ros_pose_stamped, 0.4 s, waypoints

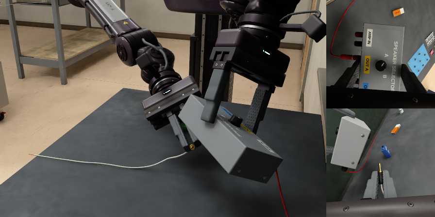R 703 134 917, 73 57 -38, 37 -80 -47, 9. L 764 209 997, 50 -15 -85, 62 -62 48, 75. Camera 1235 273 1229, -86 -30 -41, -34 94 0
right_pose: {position: {x: 0.7033, y: 0.1343, z: 0.9171}, orientation: {x: -0.828, y: -0.050, z: -0.462, w: 0.314}}
right_gripper: {position: 0.0085}
left_pose: {position: {x: 0.7641, y: 0.2091, z: 0.9966}, orientation: {x: 0.876, y: 0.398, z: 0.205, w: 0.181}}
left_gripper: {position: 0.0745}

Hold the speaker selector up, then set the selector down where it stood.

right_pose: {position: {x: 0.6887, y: 0.2131, z: 0.9371}, orientation: {x: -0.773, y: 0.055, z: -0.511, w: 0.372}}
right_gripper: {position: 0.0004}
left_pose: {position: {x: 0.8023, y: 0.2180, z: 1.0236}, orientation: {x: 0.748, y: 0.606, z: 0.192, w: 0.191}}
left_gripper: {position: 0.0646}
